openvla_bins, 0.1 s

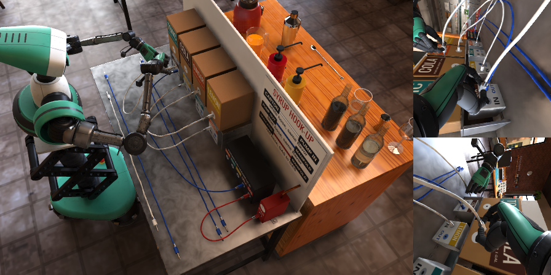R -180 -334 1629, 60 16 79, -43 -76 48, 3, tips 18 34 107, 18 59 108, 6 46 62, -10 43 55, -23 43 51. L -251 -402 1832, 68 29 68, -36 -67 65, 2, tips 19 -35 107, 19 -59 108, 6 -45 62, -10 -44 56, -22 -42 51. Base. Camera 2192, 0 -56 -83

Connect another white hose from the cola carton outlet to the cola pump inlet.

133 131 137 126 122 129 0 129 130 126 129 126 126 128 128 128 128 128 128 128 128 128 132 131 136 126 125 132 0 128 128 128 128 128 128 128 128 128 128 128 128 128 128 128 128 128 128
